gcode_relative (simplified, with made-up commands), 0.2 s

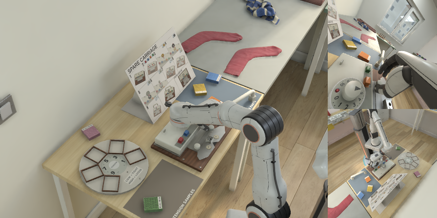R 294 -460 55, -21 -25 -95, -60 -73 33, 38, tips 23 35 177, 34 94 178, 9 94 178, -14 57 93, -31 55 84. Base. Camera 277 847 1391, 12 -71 -70, -98 -19 1

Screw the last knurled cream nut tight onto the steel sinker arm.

G91 G1 X0.9 Y-5.1 Z-1.3 A0.0 B0.0 C0.0 S22.9
M100 (thumb) -1.1 0.9 -0.2
